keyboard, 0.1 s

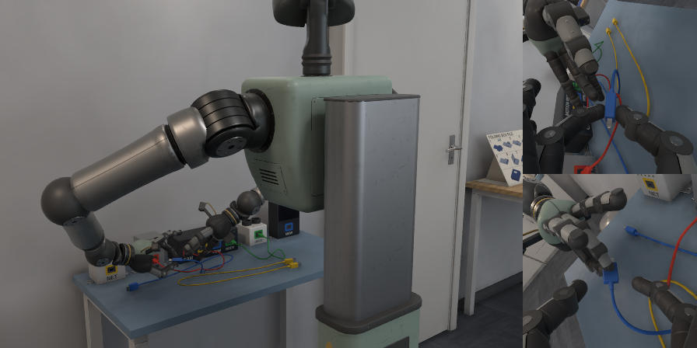R -222 529 1500, -77 50 -40, -10 53 84, 46, tips 0 -33 145, 23 101 130, 0 31 146, -23 103 129. L -265 549 1474, 70 34 63, 6 85 -53, 7, tips 0 13 144, 23 -77 146, 0 -11 146, -23 -86 142. Base. Camera 1423, 0 20 98, 100 1 0

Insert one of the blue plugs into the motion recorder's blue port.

R> x1 L> x7 index 0 0 -1
